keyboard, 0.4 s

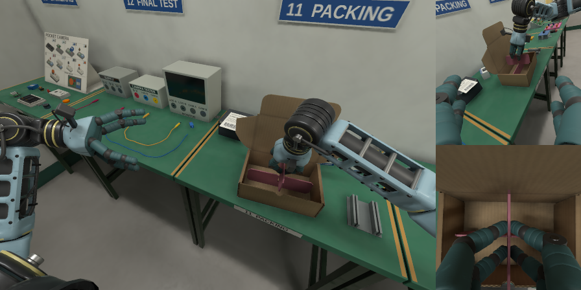R 191 398 354, 11 93 36, 96 -1 -28, 0, tips 19 -5 130, 19 7 130, -19 6 131, -19 -6 130. L -190 274 325, 96 22 15, 8 30 -95, 112, tips 19 66 131, 19 -66 131, -19 -66 131, -19 66 131. Base. Camera 504, 0 67 74, 100 0 0

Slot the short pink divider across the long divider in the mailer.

R> f19
